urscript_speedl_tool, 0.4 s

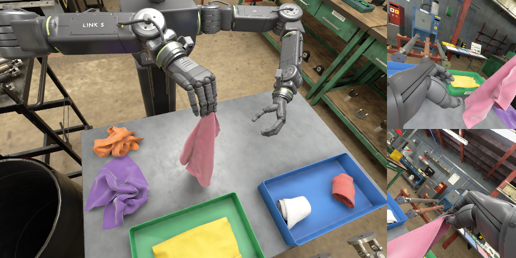R 61 310 259, 40 80 -45, 53 -60 -60, 0, tips 14 35 104, 18 43 106, 2 38 105, -11 39 102, -24 40 91. L 259 495 353, -80 49 -35, -38 3 92, 40, tips 13 -13 105, 18 -66 105, 4 -66 106, -11 -66 102, -23 -67 92. Base. Camera 1563, 7 83 55, 100 -8 0

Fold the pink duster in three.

speedl(in_tool([-0.005, 0.063, -0.013, -0.13, -0.02, 0.00]), a=5) # right
rq_move(255) # right
set_thumb([0.000, 0.000, 0.000]) # right
set_index([0.000, 0.000, 0.000]) # right
set_middle([0.000, 0.000, 0.000]) # right
set_ring([0.000, 0.000, 0.000]) # right
set_little([0.000, 0.000, 0.000]) # right
speedl(in_tool([0.018, -0.010, 0.026, 0.14, 0.14, -0.13]), a=5) # left
rq_move(129) # left
set_thumb([0.000, 0.000, 0.000]) # left
set_index([0.000, 0.000, 0.000]) # left
set_middle([0.000, 0.000, 0.000]) # left
set_ring([0.000, 0.000, 0.000]) # left
set_little([0.000, 0.000, 0.000]) # left
set_base([0.000, 0.000, 0.000])
